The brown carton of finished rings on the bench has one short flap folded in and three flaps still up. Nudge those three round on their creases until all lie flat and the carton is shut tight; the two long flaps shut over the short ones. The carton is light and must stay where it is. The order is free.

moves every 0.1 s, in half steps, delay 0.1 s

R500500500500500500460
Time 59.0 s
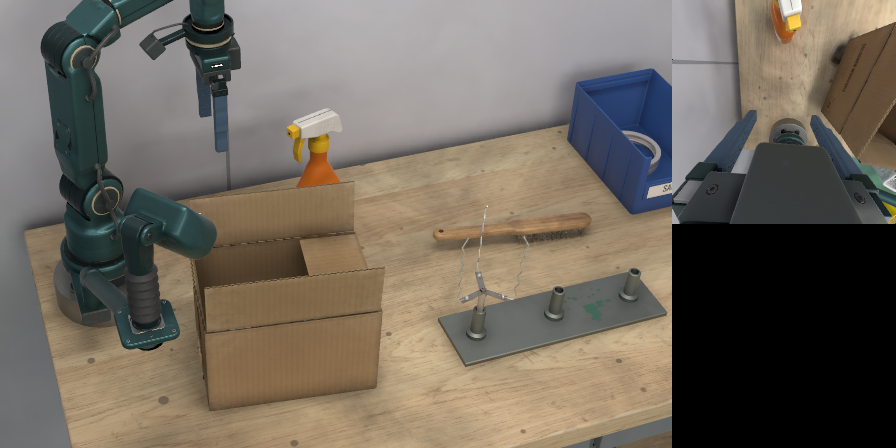C540 R464740584500600500534500406080

R496500489500504500460
R489502472500510500460
R477504442500518500460
R464506412500526500469
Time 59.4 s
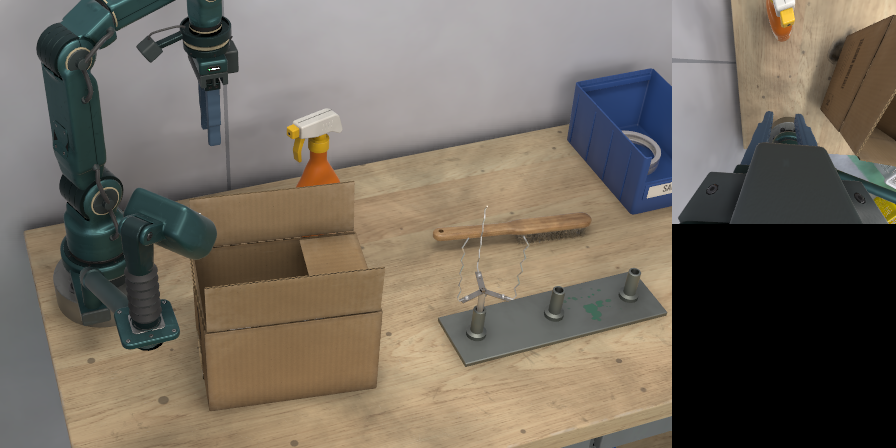C540 R462740580500600500530500405001

R456508389500534500500
R451508381500536500500
R455508383498536501500
R462508388498534501500
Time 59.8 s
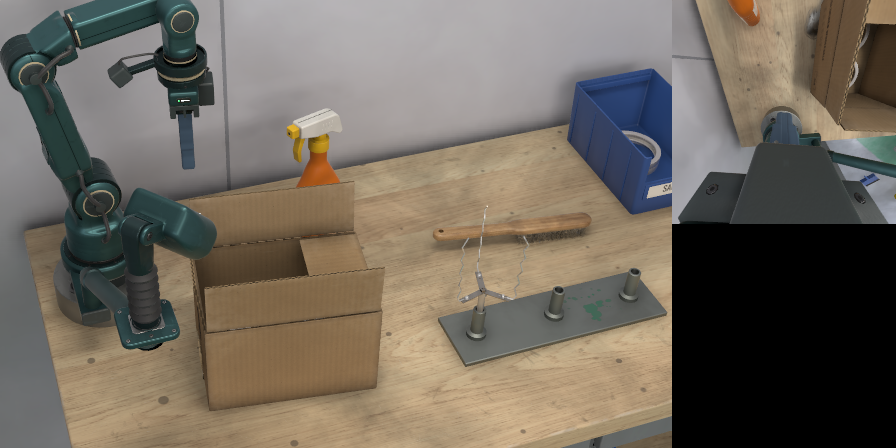C540 R455741563501600501513501401000

R471508392497532502500
R481508393498530501500
R489508391498528501500
R499510388498528501500
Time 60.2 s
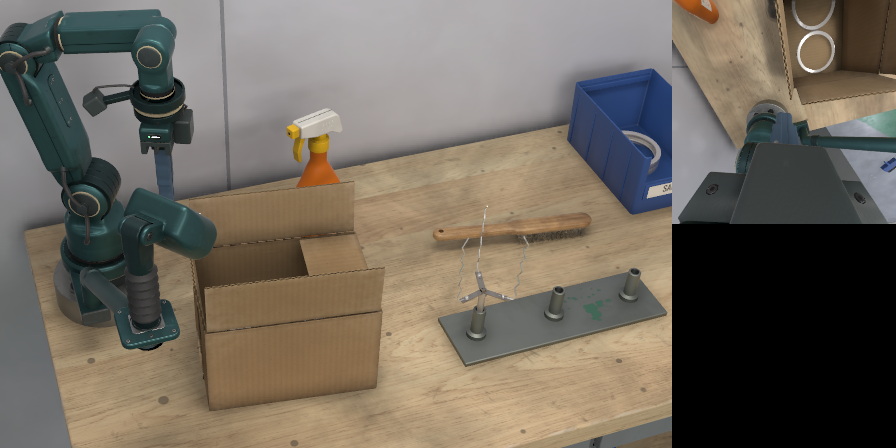C540 R451743545500600501493501400000

R506512384497528502500
R512512395496524500500
R513510413497520499500
R511506441497512499500
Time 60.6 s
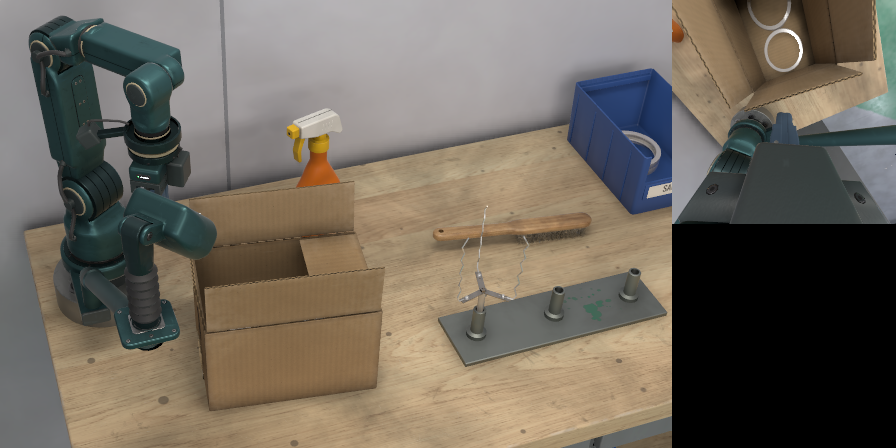C540 R452745525500600501477501403000

hold
R502500487498502501500
hold
hold
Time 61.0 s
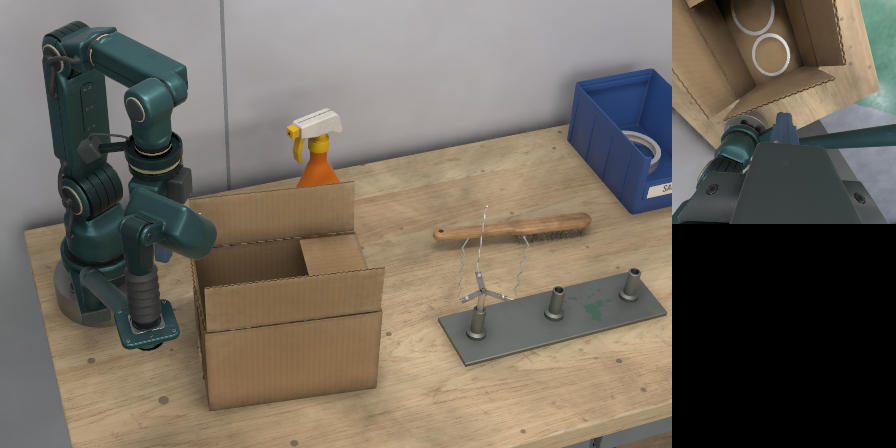C540 R453745521500600500474500403000

hold
R518500504
R534500508
R554502511
R565504514
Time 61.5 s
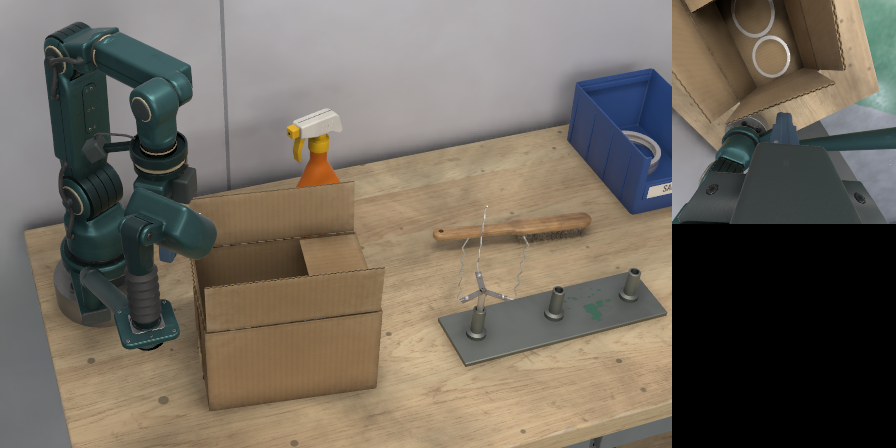C540 R456745522500600500474500403000

R572514514
R573524516
R566540516
R558550513
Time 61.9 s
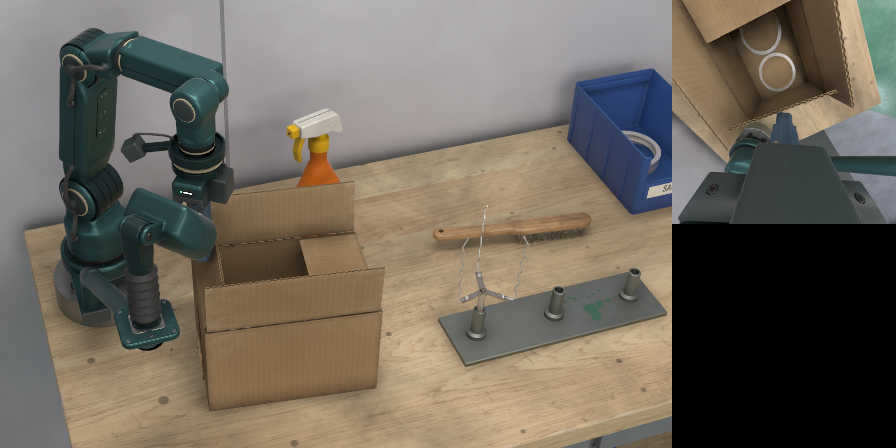C540 R468748524499600500474500403000

R544558509
R532556507
R519546505
R511532503
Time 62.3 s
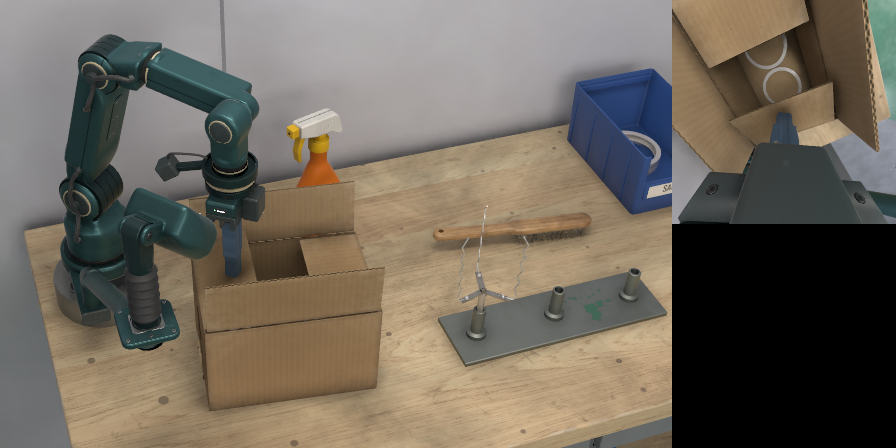C540 R476757526500600500474500403000

R503520501
R500514500
hold
hold
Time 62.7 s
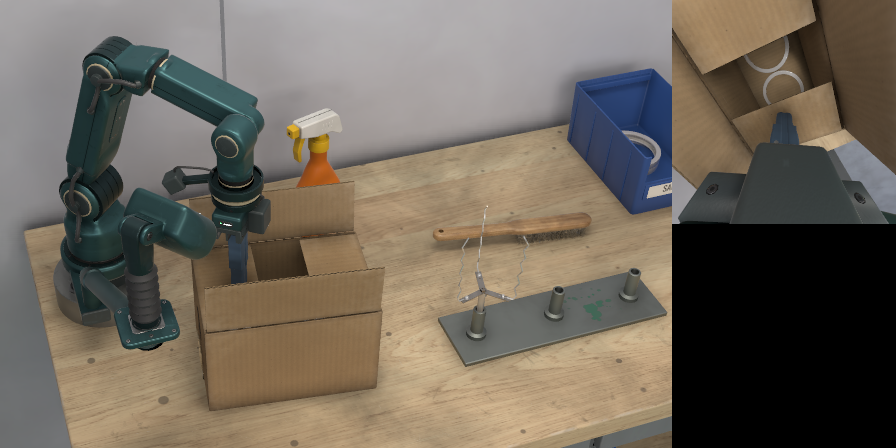C540 R477761526500600500474500403000

hold
R500488509
R502472520
R502442536
R504420548
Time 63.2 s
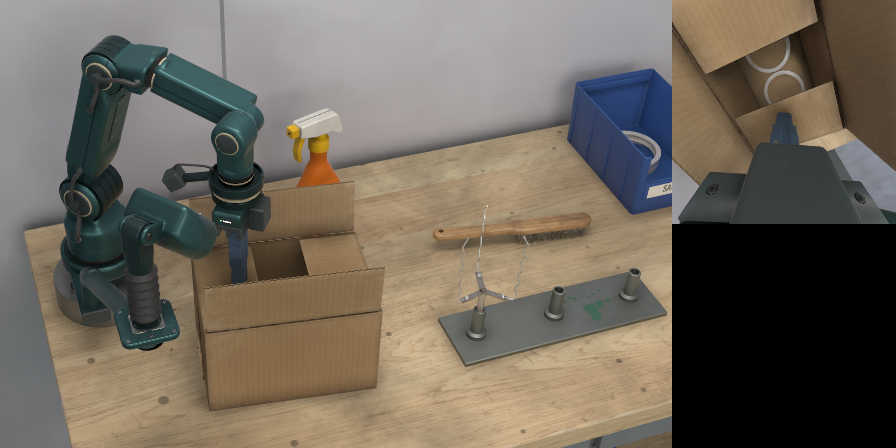C540 R477759527500600500474500403000

R504402560
R506398568
R506410577
R506428584
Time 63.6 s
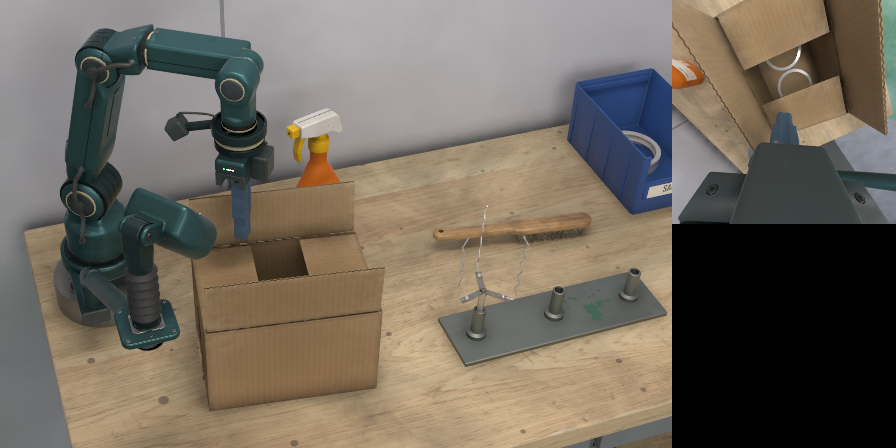C540 R478742538500600499474500403000

R507456595
R508480599
R510506586
R509524564
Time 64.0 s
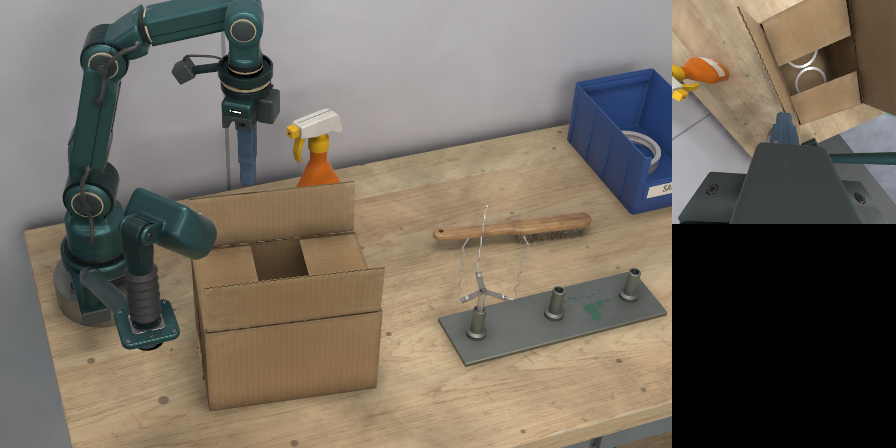C540 R479735554500600499474499403000

R511544533
R510552506
R513546479
R513530458
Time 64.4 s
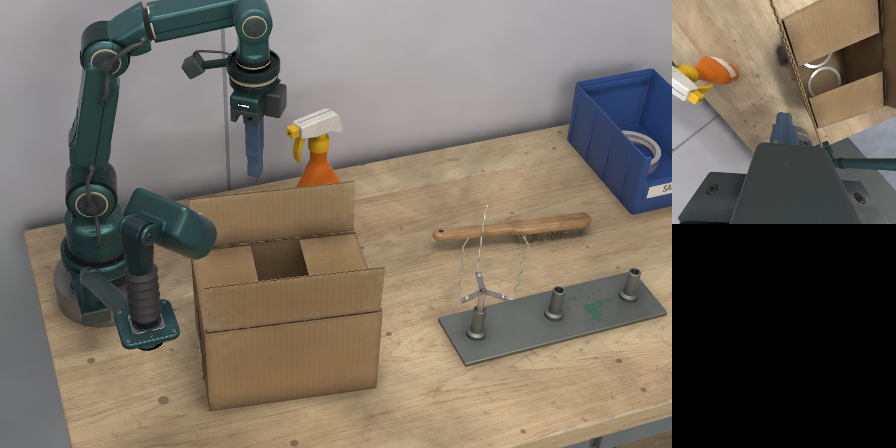C540 R481740560500600500474500403000

R514514444
R516508434
R515514429
R515524429
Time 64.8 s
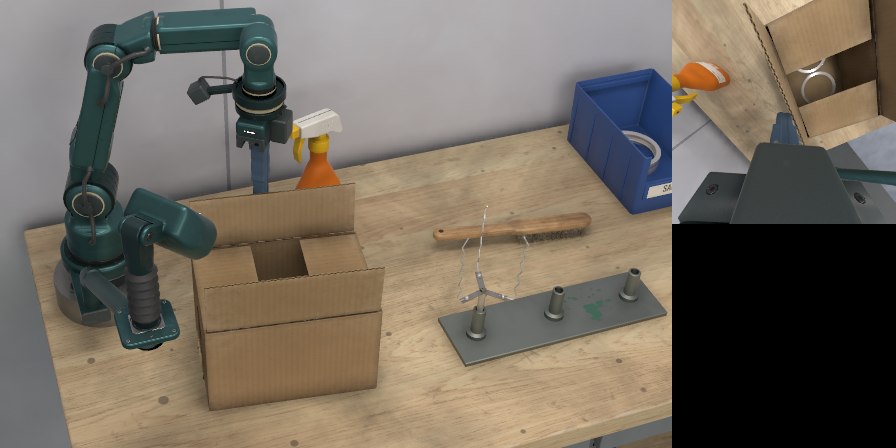C540 R483744551500600501474500403000

R514538435
R513548442
R510556453
R506556467
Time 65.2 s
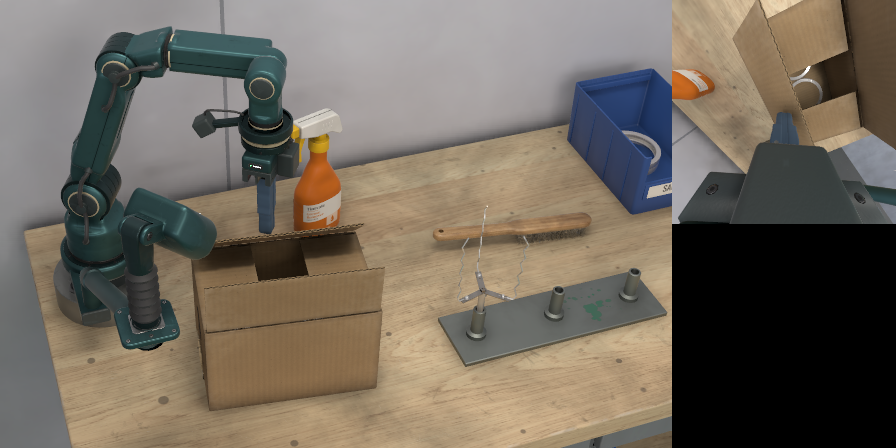C540 R486751539500600501474501403000

R503546480
R501532490
R501520497
R502514499
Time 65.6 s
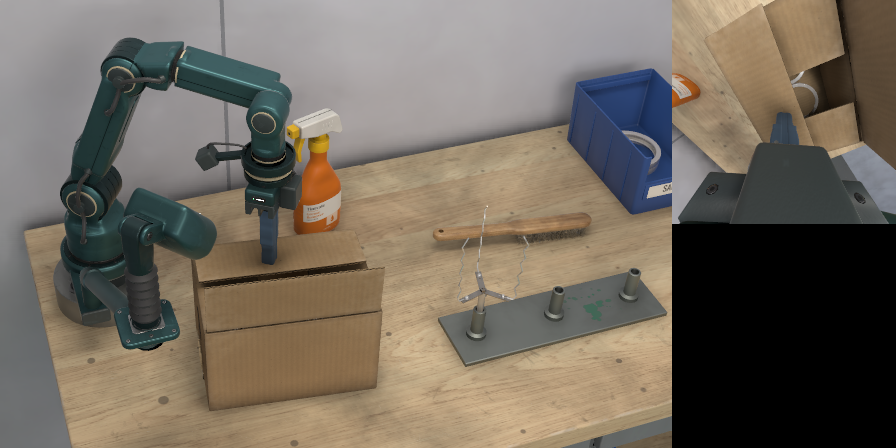C540 R486759535500600500474500403000

hold
R501504502
hold
hold
R506490490500502496500
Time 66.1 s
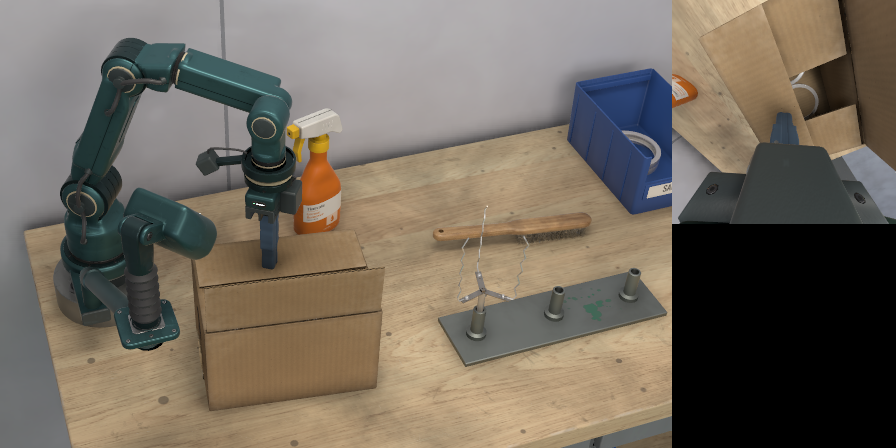C540 R486760535500600500474500403000

R512474477498504492500
R523446455496506484500
R530426439493508479500
R537410427491510473500
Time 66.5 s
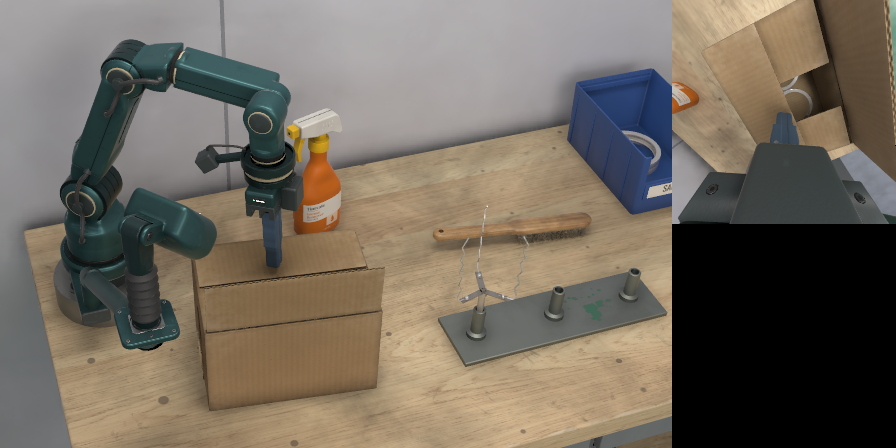C540 R490752529508600498471500404000

R539404418490510471500
R542412412490510469500
R545428406487510468500
R550454398486510467500
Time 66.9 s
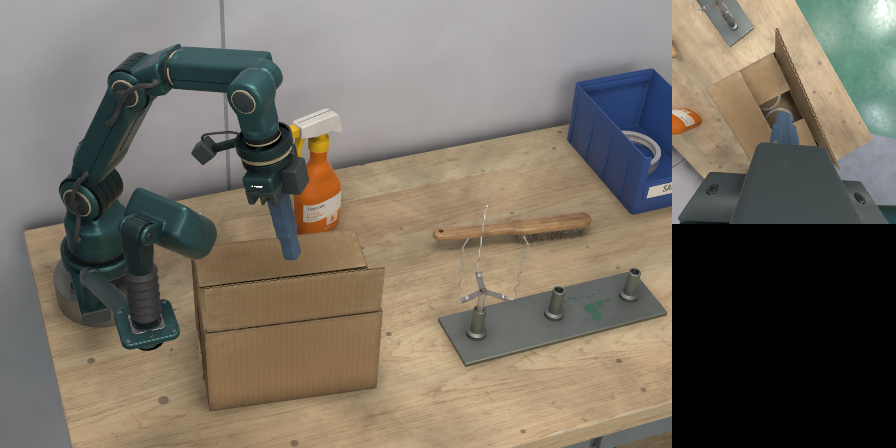C540 R496739516523597492466501406000

R550480398486510467500
R543504414488510470500
R535522439490508478500
R522542474
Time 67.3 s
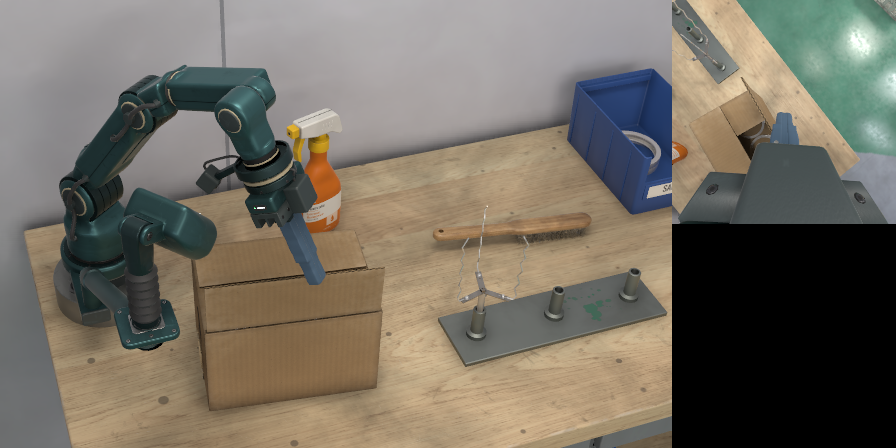C540 R504736500539591484461501408000

R511552503498504497500
R499544531
R493528548
R487514562501500506500
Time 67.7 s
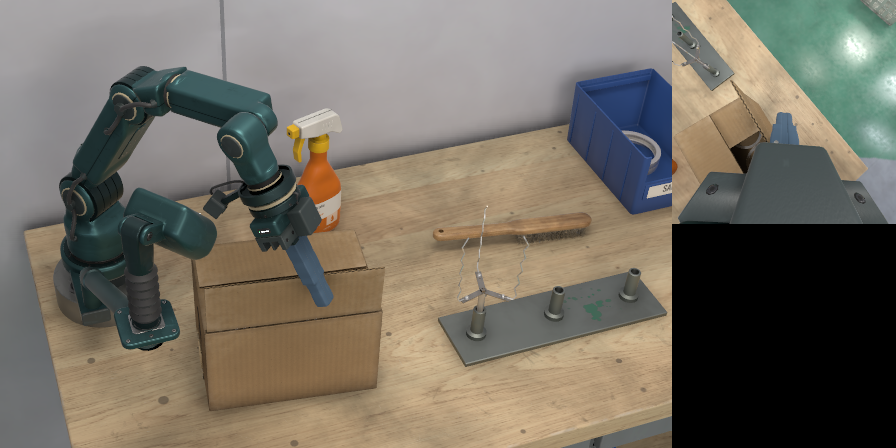C540 R505744502542589482459500409000

R485508571504500511500
R482514574507500517500
R482526574509500520500
R484542569510500522500
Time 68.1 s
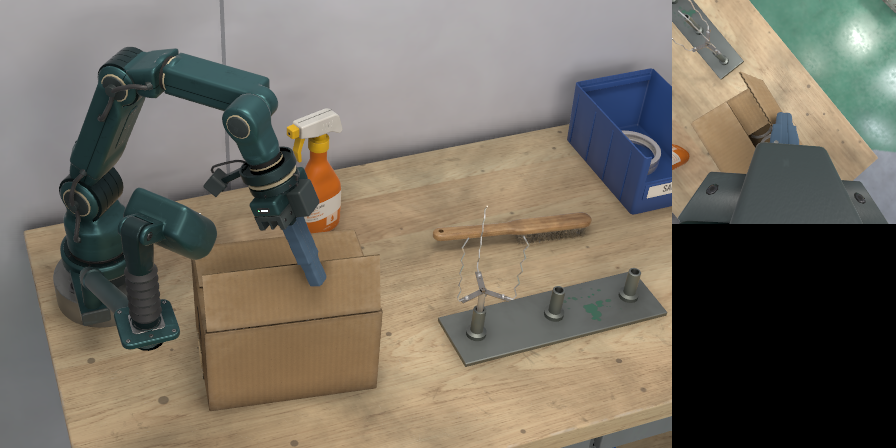C540 R503746514534593484459500409000

R488552560510500522500
R491556544510500522500
R493552532511500519500
R495542516508500514500
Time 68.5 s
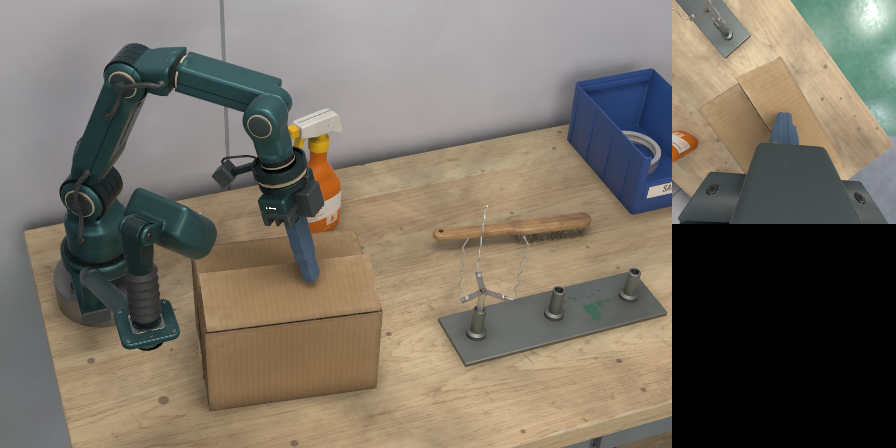C540 R501755523522597489459499409000

R498530508
R499520503
R500514500
R500508500
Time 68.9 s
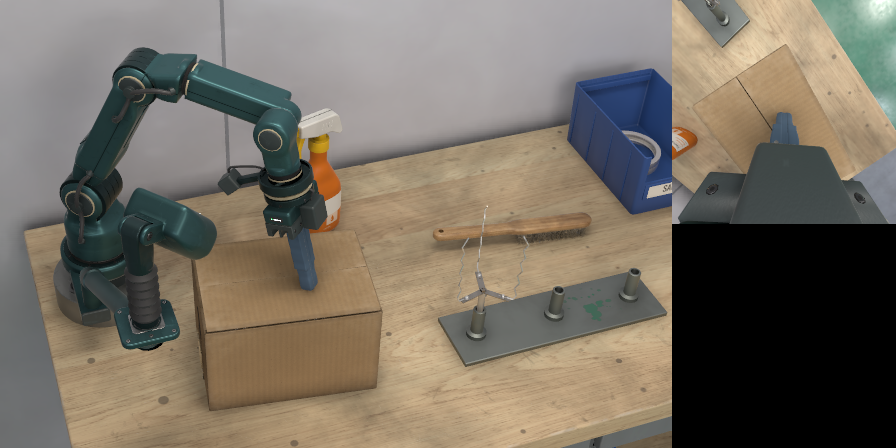C540 R500759524519598491458500409000

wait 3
R498490501
R497472502500500500540
R491440505500500500540
R483414507500500500540
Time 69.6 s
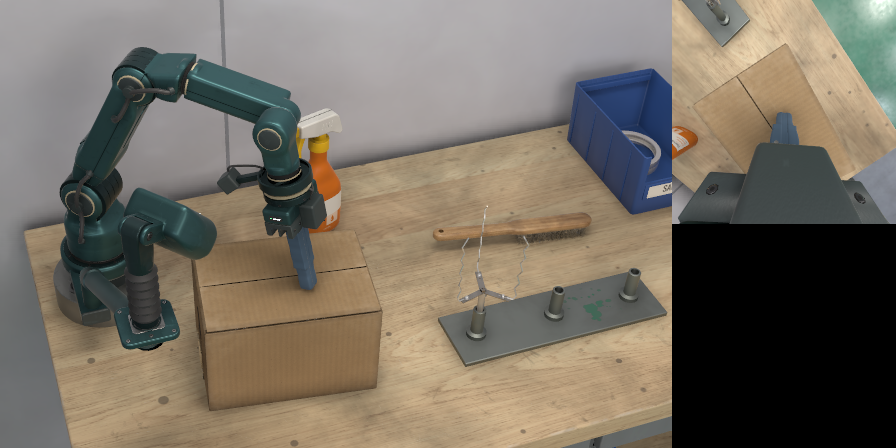C540 R500757524519598491458500409022

R476400511500500500540
R472400511500500500534
R475416512
R480438509
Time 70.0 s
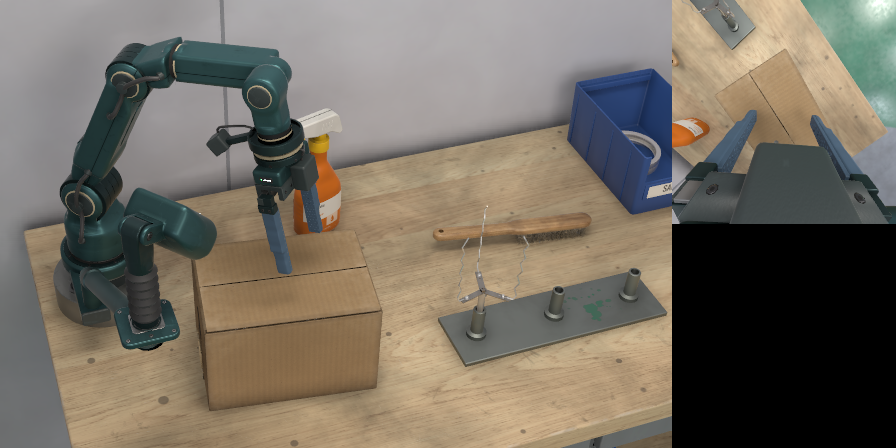C540 R497742526519598491458500409080

R487466505
R494484501
R498496501
hold
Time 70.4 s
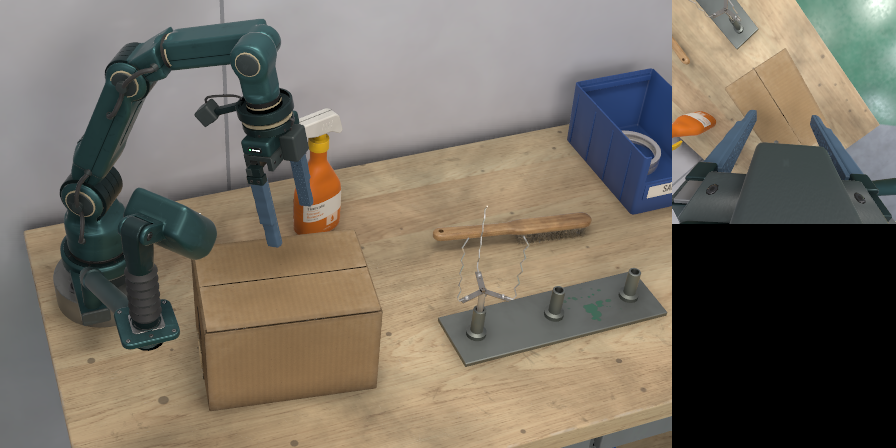C540 R494734527519598491458500409080

hold
hold
hold
hold
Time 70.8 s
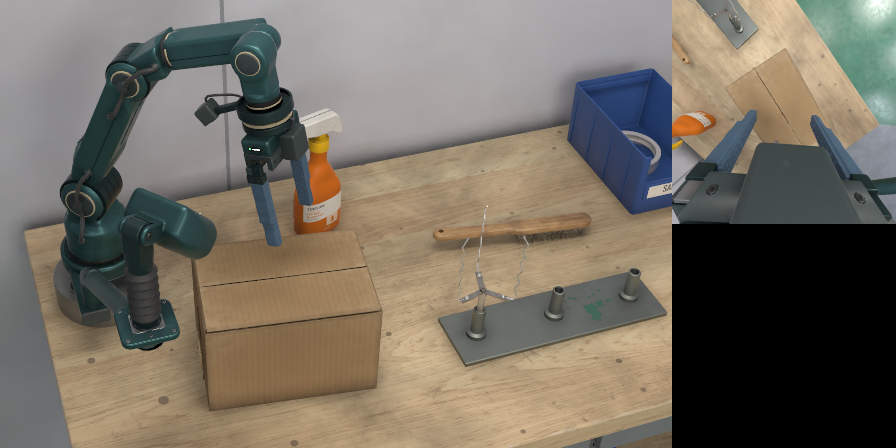C540 R494734527519598491458500409080

hold
hold
hold
hold
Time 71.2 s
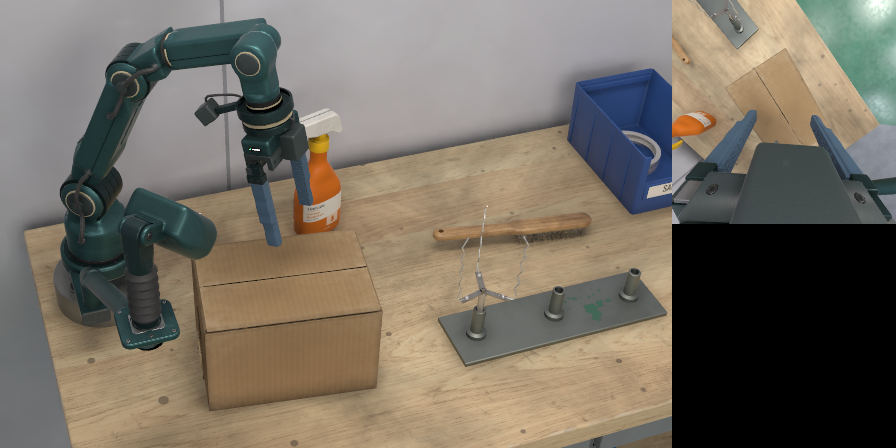C540 R494734527519598491458500409080

done
